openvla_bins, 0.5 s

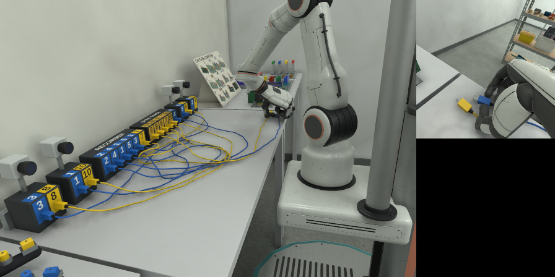R 321 -97 1377, 11 72 68, 99 -5 -11, 8, tips 24 46 155, 25 88 157, 9 62 105, -14 57 94, -30 56 85. Base. Camera 429, -8 -93 -36

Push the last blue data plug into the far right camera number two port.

128 128 128 128 128 128 0 128 132 128 129 122 127 128 128 128 128 128 128 128 128 128 128 128 128
